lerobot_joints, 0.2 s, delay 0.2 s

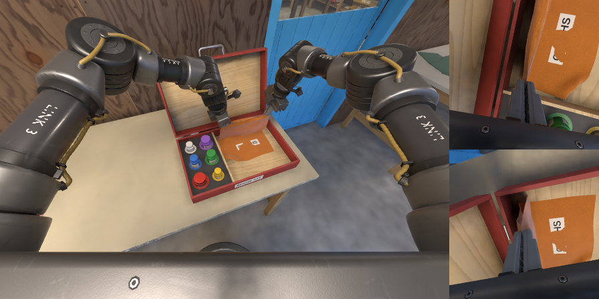R joints 93 12 -118 48 -57 21 22, 720 -199 151, 17 15 -97, -92 -34 -21, 2. L joints 99 -1 -124 73 -46 4 98, 647 2 154, 29 -17 -94, -91 -34 -22, 2. Torso joints 793. Base. Head 0 54. Camera 124 1 679, 59 0 -81, 0 -100 0
{"right_j1.pos": 93.1, "right_j2.pos": 12.3, "right_j3.pos": -118.0, "right_j4.pos": 47.6, "right_j5.pos": -56.9, "right_j6.pos": 20.6, "right_j7.pos": 22.2, "right_grip.pos": 2, "left_j1.pos": 99.5, "left_j2.pos": -1.1, "left_j3.pos": -124.0, "left_j4.pos": 72.8, "left_j5.pos": -45.8, "left_j6.pos": 4.3, "left_j7.pos": 97.7, "left_grip.pos": 2, "t1.pos": 792.7, "forward.pos": 0.0, "left.pos": 0.0, "turn_left.pos": 0.0, "pan.pos": 0.0, "tilt.pos": 54.0}

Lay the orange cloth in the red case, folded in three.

{"right_j1.pos": 90.2, "right_j2.pos": 23.0, "right_j3.pos": -115.5, "right_j4.pos": 69.4, "right_j5.pos": -50.6, "right_j6.pos": 6.0, "right_j7.pos": 29.3, "right_grip.pos": 0, "left_j1.pos": 95.3, "left_j2.pos": -1.9, "left_j3.pos": -124.4, "left_j4.pos": 81.6, "left_j5.pos": -46.0, "left_j6.pos": -8.3, "left_j7.pos": 103.3, "left_grip.pos": 5, "t1.pos": 793.9, "forward.pos": 0.0, "left.pos": 0.0, "turn_left.pos": 0.0, "pan.pos": 0.0, "tilt.pos": 54.0}
